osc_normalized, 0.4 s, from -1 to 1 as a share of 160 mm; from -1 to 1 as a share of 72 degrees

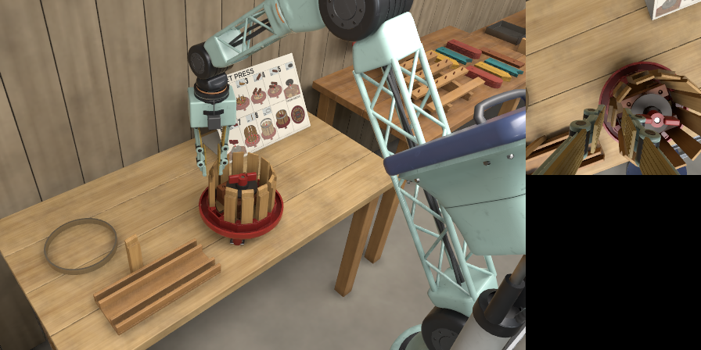R 799 57 222, 0 0 -100, -49 -87 0, 32. Base. Camera -66 687 1096, 55 -53 -64, -66 -75 6

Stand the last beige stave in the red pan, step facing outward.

[-0.042, 0.281, 0.141, -0.003, 0.003, 0.267, 0.64, 0.000, 0.000, 0.000]
